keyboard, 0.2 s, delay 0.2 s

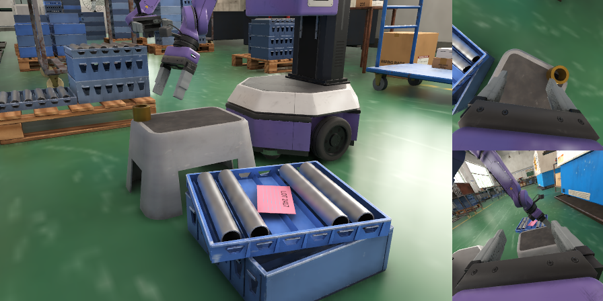R -236 27 1289, 48 7 -88, -88 8 -47, 94. L -158 190 983, -35 87 -36, -71 1 70, 82. Camera 496, 0 34 94, 100 1 0

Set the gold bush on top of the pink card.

L> a14 f8 w6 e3
